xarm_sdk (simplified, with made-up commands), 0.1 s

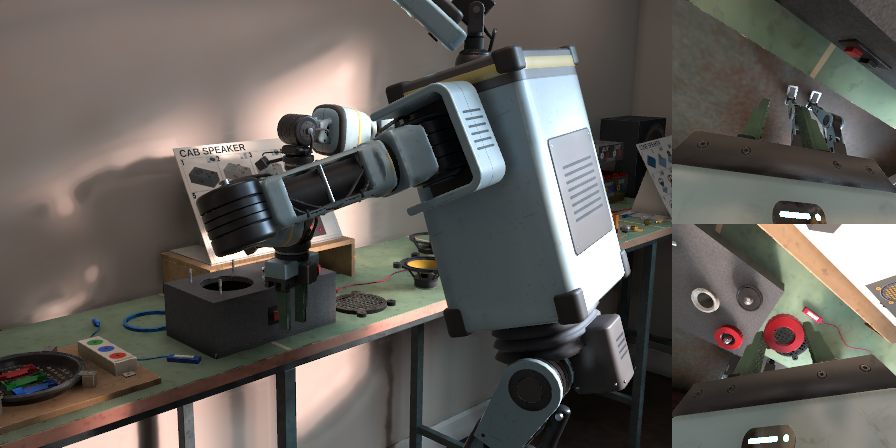R 488 -31 193, -1 0 -100, 55 -84 -1, 52. L 306 253 82, 0 0 -100, 2 -100 0, 41. Base. Camera -522 1399 576, 53 -82 -22, -84 -54 0
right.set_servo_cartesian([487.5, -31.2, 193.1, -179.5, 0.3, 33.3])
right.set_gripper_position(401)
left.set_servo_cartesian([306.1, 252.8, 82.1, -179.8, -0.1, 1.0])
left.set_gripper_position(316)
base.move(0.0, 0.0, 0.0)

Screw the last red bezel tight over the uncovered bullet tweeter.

right.set_servo_cartesian([495.6, 19.3, 177.4, -179.5, -0.1, 44.4])
right.set_gripper_position(325)
left.set_servo_cartesian([306.0, 252.9, 81.9, -179.9, -0.1, 1.0])
base.move(0.0, 0.1, 0.0)
